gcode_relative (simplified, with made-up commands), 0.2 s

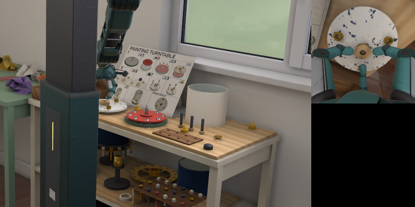R 313 503 850, 0 -1 -100, -94 -33 0, 52, tips 0 -34 139, 30 17 139, -29 17 139. Base. Camera -869 -1530 1449, 57 78 -25, 82 -57 6

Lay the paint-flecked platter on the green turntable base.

G91 G1 X0.0 Y1.2 Z-2.0 A0.3 B-0.1 C0.1 S52.2
